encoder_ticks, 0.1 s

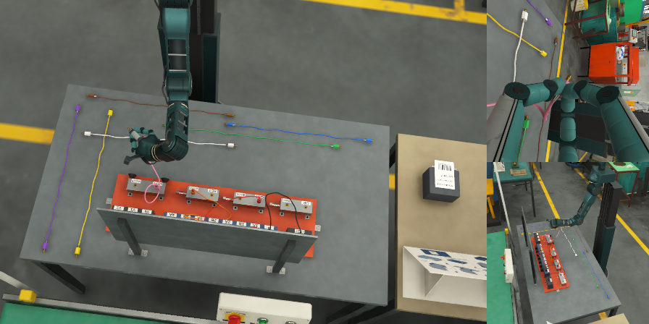R joints -7 19 87 -46 -109 154, 385 -121 200, -63 -67 -39, -69 27 67, 0, tips 0 -12 151, 0 0 146, -11 6 151. Torso joints 825. Base. Camera 1169 254 1927, -39 1 -92, -11 99 6
1963,2265,3038,1528,808,3801,0,0,-12,151,0,0,146,-11,6,151,825,0,0,2048

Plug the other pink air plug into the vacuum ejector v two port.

1979,2257,3093,1527,816,3856,0,0,2,143,-9,-5,139,8,-5,138,825,0,0,2048
